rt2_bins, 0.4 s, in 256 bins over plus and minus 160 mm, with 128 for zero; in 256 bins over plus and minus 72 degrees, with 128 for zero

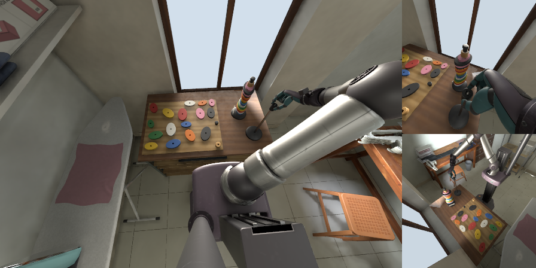R 455 -292 1131, 0 42 -91, 100 1 0, 14, tips 15 27 124, 15 68 125, 6 45 63, -10 43 56, -22 42 51. Base. Camera 5 147 1713, 46 -3 -89, -7 -100 0

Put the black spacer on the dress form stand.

0 128 128 52 128 128 128 255 128 131 128 128 127 128 128 128 128 128 128 128 128 128 128 128 128 128
